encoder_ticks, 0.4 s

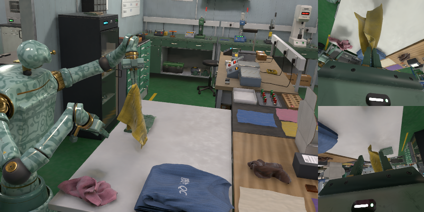R joints 66 37 -41 121 106 -94 21, 488 -61 1006, 25 68 -69, -96 28 -7, 45. L joints 118 48 -69 87 150 -127 30, 544 248 1167, 21 -30 -93, 87 49 4, 4. Torso joints 249. Base. Camera 974 -1239 1599, -18 92 -34, 98 21 5
2801,2469,1580,3425,3255,979,2285,45,3390,2598,1258,3043,3754,603,2390,4,249,0,0,2048

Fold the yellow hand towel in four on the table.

2689,2413,1620,3474,3094,1101,2288,45,3415,2605,1273,3008,3734,632,2427,1,249,0,0,2048
